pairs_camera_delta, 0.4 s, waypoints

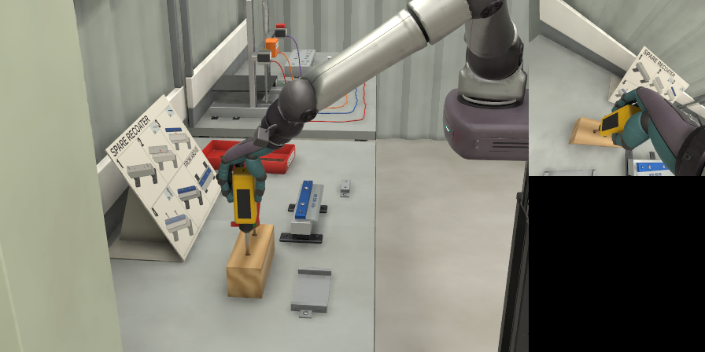R -43 41 1301, 1 91 42, -90 -17 40, 36, tips 2 20 123, 22 68 125, 6 75 126, -13 79 122, -27 68 110. Base. Camera 752, -3 -92 -39

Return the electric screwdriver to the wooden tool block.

position x=+1 y=+30 z=+13 grip=-15 thumb thumb_x=+5 thumb_y=+18 thumb_z=-3 index index_x=-1 index_y=-8 index_z=-2 middle middle_x=-1 middle_y=-7 middle_z=-2 ring ring_x=+0 ring_y=-3 ring_z=+0 little little_x=+0 little_y=+0 little_z=+0 | base forward=+0 left=+0 turn_left=+0.0
